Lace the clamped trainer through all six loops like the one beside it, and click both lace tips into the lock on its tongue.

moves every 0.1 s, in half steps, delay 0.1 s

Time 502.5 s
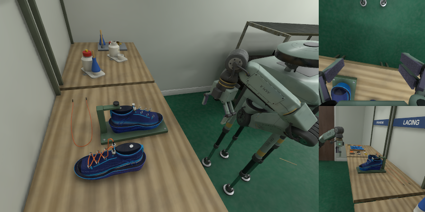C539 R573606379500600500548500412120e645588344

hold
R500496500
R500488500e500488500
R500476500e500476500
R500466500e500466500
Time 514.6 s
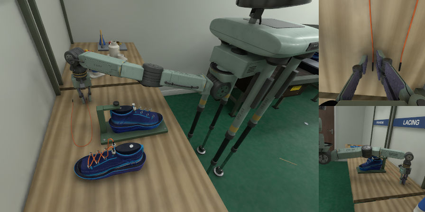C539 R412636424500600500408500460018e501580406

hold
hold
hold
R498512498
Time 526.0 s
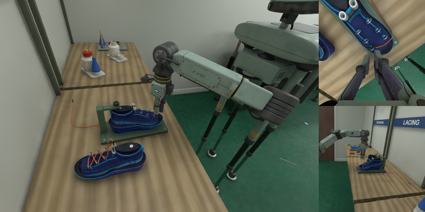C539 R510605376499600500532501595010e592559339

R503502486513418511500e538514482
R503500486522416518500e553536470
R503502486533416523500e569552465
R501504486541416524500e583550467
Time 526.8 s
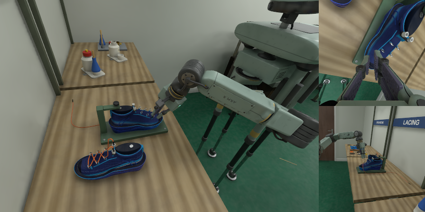C539 R511606371464590525430456556010e616575330

R495508494525476507500
R496512498513488505500
R490518505506496501500
R485524510
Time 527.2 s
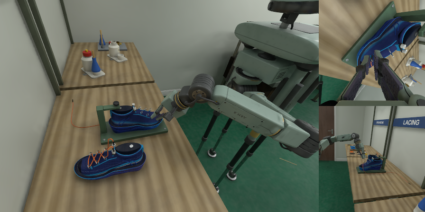C539 R510607369452581533424443531010e624582328

R489520509500500500500
R496508504
R500500500
hold
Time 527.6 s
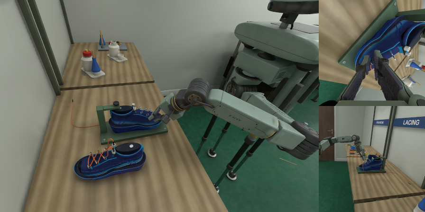C539 R508611371452581534424442530010e622584328

hold
R498506504502494498500
R495512509506488495500
R493514511508488495500
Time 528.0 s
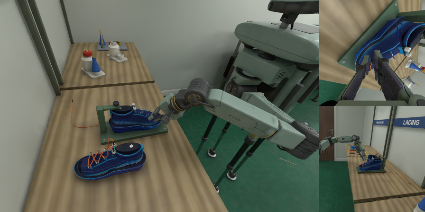C539 R508612371452581533422443527010e622583328

R493514509
R493512507502496500500
R493510507
R496506504500500500500
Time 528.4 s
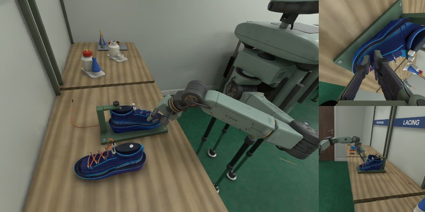C539 R506615373451581533420443521010e621583328

hold
hold
R500500500500500500490
hold
hold
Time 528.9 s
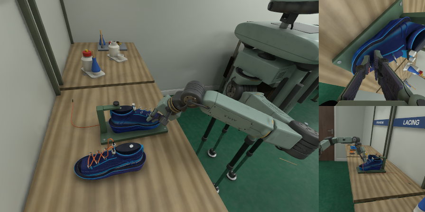C539 R506615374452581533420443521008e621583328

hold
R500500500
hold
hold
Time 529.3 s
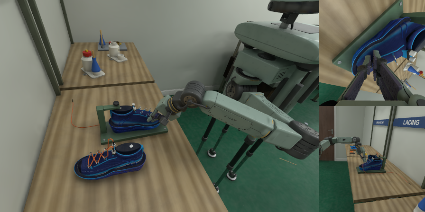C539 R506615374452581533420443522004e621583328

hold
R497498492
R494496485500500498500
R491492475495498492500
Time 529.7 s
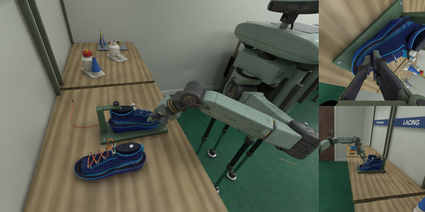C539 R506615373453581534420444523004e620583328

R490486463486494483500
R492480463477494468500
R497478474467496451500e407402536
R496476482462496444500e384422542
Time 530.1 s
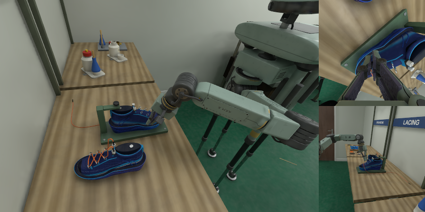C539 R505612367467592523411462526002e613574330

R497478486462496446500e382440549
R502476484474498465500
R514474476486500485500
R532470456498500500500
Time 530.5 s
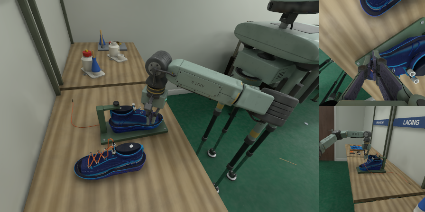C539 R505607363498600502404498529002e592561338

R542466439505500506500
R541464431509500507500
R537462428507500505500
R532458426505500506500
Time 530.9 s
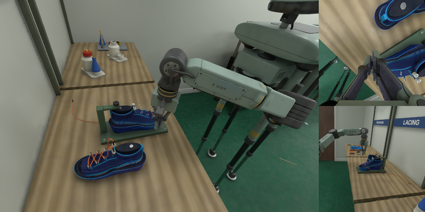C539 R513600350494600505404493529002e602560336

R528454425505500506500
R526452419505500506500
R523452417505500506500
R522454421504500504500
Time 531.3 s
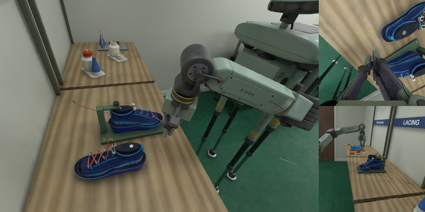C539 R519590334490599509405487528002e610560335

R520456425502500502500
R519458432500500502500
R518462438
R518466444
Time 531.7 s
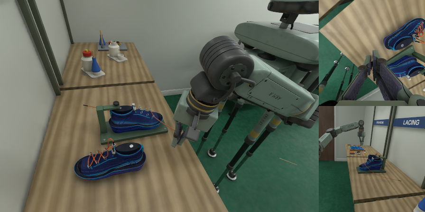C539 R524580318487599511405485528002e610558336

R517472450
R510488465498498498500
R504512483498494496500
R500560496491484489500
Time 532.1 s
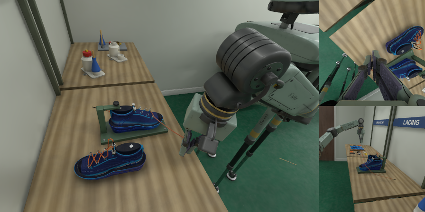C539 R527576309488599511405486527002e607556337

R498604502488476483500
R496630504488472483500
R496630504491470487500
R498622504495470492500
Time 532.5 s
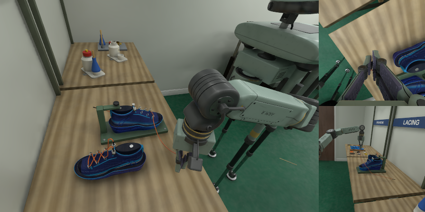C539 R526598309498600501401498510002e610561335

R500608502498474498500e516548480
R500600500500476502500
R500594502500476502500
R500580500500480500500
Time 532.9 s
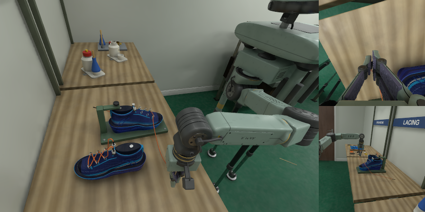C539 R526622310500600500400500491002e613571331

R500564498500488500500
R503544488500494500500
R506526477
R504512481
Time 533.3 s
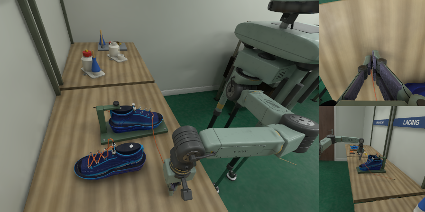C539 R526635308500600500402500482002e614577329

R501504494500500500518
hold
hold
hold
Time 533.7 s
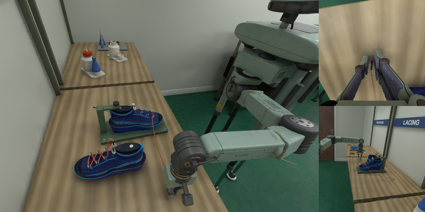C539 R527636306500600500402500482016e614578329

hold
hold
R500496500
R499484506
R496472517
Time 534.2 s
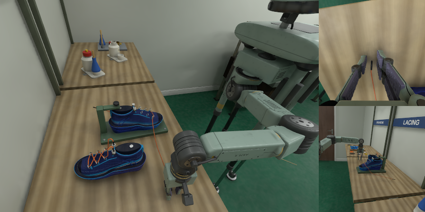C539 R527635306500600500402500482024e614578329

R492474537
R491486551
R494494539
hold
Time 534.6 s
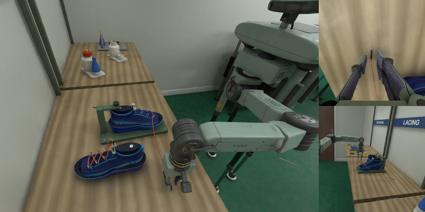C539 R525631314500600500402500482024e614575330

hold
hold
R501516506500504500500
R501528512500508500500
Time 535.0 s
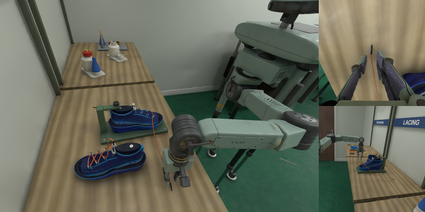C539 R525630315500600500402500482024e614574330

R503530508
R500524504
R500514500
R500510500500500500486
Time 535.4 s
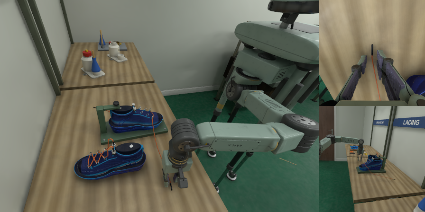C539 R525636317500600500401500485024e615577329

R500514500
R500516500500500500490
R500516500500500500490
R500516500500500500490
hold
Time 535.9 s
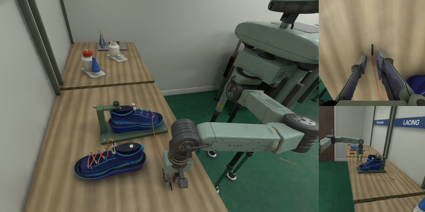C539 R526636317500600500401500485024e615577329

hold
R498516500500502500481
R496516500
hold
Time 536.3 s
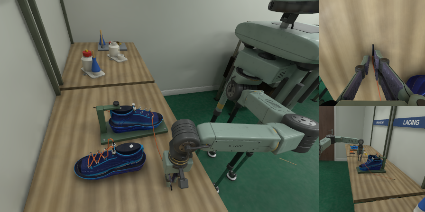C539 R526636317500600500401500486008e615577329

hold
hold
hold
hold
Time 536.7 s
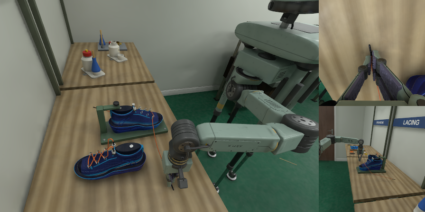C539 R525636317500600500401500486002e615577329

hold
hold
R500494500
R498474502
